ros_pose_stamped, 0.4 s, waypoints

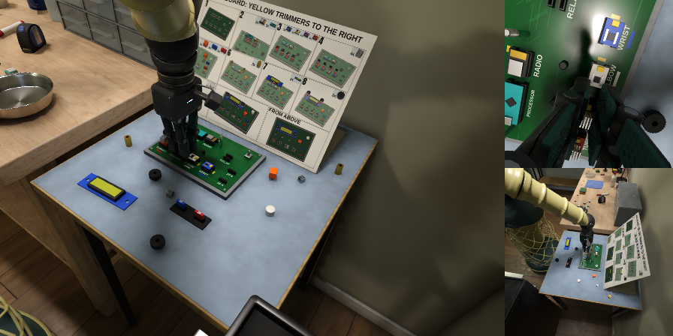R 717 -113 48, 1 0 -100, -95 -30 -1, 11. Base. Camera 474 -585 494, 50 52 -70, 77 -63 9
pose: {position: {x: 0.7168, y: -0.1127, z: 0.0484}, orientation: {x: -0.807, y: 0.591, z: -0.002, w: 0.002}}
gripper: {position: 0.0111}
base: {forward: 0.0000, left: 0.0000, turn_left: 0.000}

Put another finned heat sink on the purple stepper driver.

pose: {position: {x: 0.7168, y: -0.1127, z: 0.0484}, orientation: {x: -0.807, y: 0.591, z: -0.003, w: 0.002}}
gripper: {position: 0.0262}
